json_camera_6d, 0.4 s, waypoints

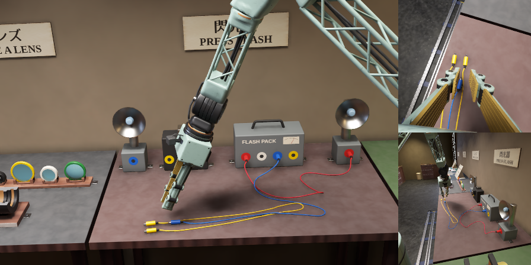R -97 213 1642, -38 86 33, -15 -41 90, 26. Camera 962, -4 -91 -42
{"arm": {"position": [-0.097, 0.213, 1.642], "rotation": [-0.912, -0.291, -0.288, -0.153, -0.410, 0.899], "gripper": 0.026}}

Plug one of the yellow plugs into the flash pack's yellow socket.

{"arm": {"position": [-0.139, 0.264, 1.658], "rotation": [-0.911, -0.293, -0.289, -0.154, -0.407, 0.900], "gripper": 0.026}}
